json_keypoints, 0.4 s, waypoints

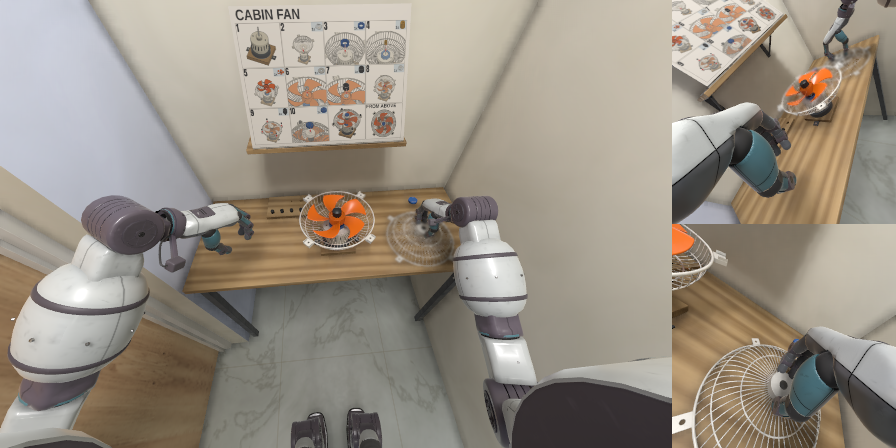R 624 -382 72, 2 0 -100, 100 -1 2, 41, tips 21 27 153, 34 88 154, 9 88 155. L 513 235 227, 14 1 -99, -75 65 -10, 38, tips 21 -29 153, 34 -88 155, 9 -87 154. Base. Head -5 51. Camera 142 -7 731, 62 -6 -78, -9 -100 0
{"right": {"points": [621.4, -382.2, 192.0, 593.4, -382.0, 71.4, 654.1, -382.3, 72.6], "thumb": [21.5, 26.6, 153.4], "index": [33.8, 87.7, 154.5], "middle": [8.9, 87.8, 154.5]}, "left": {"points": [495.9, 233.9, 345.5, 490.5, 253.8, 223.7, 534.6, 215.9, 229.6], "thumb": [21.3, -28.5, 153.3], "index": [34.2, -87.6, 154.7], "middle": [9.0, -87.1, 154.2]}, "base": [0.0, 0.0, 0.000], "head": [-0.090, 0.894]}

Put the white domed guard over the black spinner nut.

{"right": {"points": [620.6, -381.9, 211.7, 600.4, -381.8, 91.2, 646.1, -382.1, 92.3], "thumb": [22.5, 43.0, 150.1], "index": [32.5, 80.2, 153.3], "middle": [8.3, 79.9, 152.1]}, "left": {"points": [495.4, 234.1, 345.5, 490.0, 254.0, 223.7, 534.1, 216.0, 229.6], "thumb": [21.2, -28.8, 153.3], "middle": [9.2, -87.4, 155.0]}, "head": [-0.089, 0.894]}
